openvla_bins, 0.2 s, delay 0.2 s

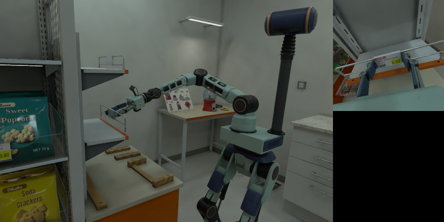R -292 13 1118, -78 42 -47, -58 -19 79, 76. Base. Camera 585, 3 -98 -20

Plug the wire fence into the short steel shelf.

127 133 129 127 128 129 123 128 128 128
